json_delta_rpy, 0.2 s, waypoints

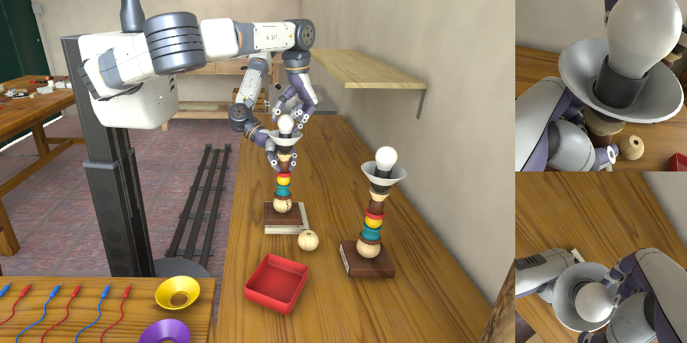R 527 -151 306, -45 -22 -87, 78 39 -50, 37, tips 15 11 124, 15 82 125, 6 43 75, -10 40 66, -22 39 60. L 528 -161 176, 26 -77 -58, -95 -32 0, 10, tips 15 -30 124, 16 -65 125, 7 -44 65, -10 -42 58, -21 -41 53. Base. Camera 576 -1014 588, -13 89 -45, 99 15 1

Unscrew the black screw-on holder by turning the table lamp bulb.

{"right": {"position": {"x": 1.6, "y": -3.8, "z": -1.0}, "thumb": {"thumb_x": -0.1, "thumb_y": 0.1, "thumb_z": 0.0}, "index": {"index_x": 0.0, "index_y": -0.2, "index_z": 0.0}, "middle": {"middle_x": 0.0, "middle_y": 0.0, "middle_z": 0.1}, "ring": {"ring_x": 0.0, "ring_y": 0.0, "ring_z": 0.1}, "little": {"little_x": 0.2, "little_y": 0.0, "little_z": 0.1}}, "left": {"position": {"x": 0.6, "y": -3.9, "z": -1.0}, "rotation": {"roll": 0.0, "pitch": 0.0, "yaw": 0.1}, "grip": 0.00, "thumb": {"thumb_x": 0.0, "thumb_y": -8.4, "thumb_z": -2.1}, "index": {"index_x": 1.0, "index_y": 9.0, "index_z": -2.0}, "middle": {"middle_x": 0.0, "middle_y": -1.0, "middle_z": -2.0}, "ring": {"ring_x": -0.8, "ring_y": -1.0, "ring_z": -1.8}, "little": {"little_x": 0.1, "little_y": -0.7, "little_z": -0.9}}, "base": {"forward": 0.0, "left": -0.1, "turn_left": 0.0}}
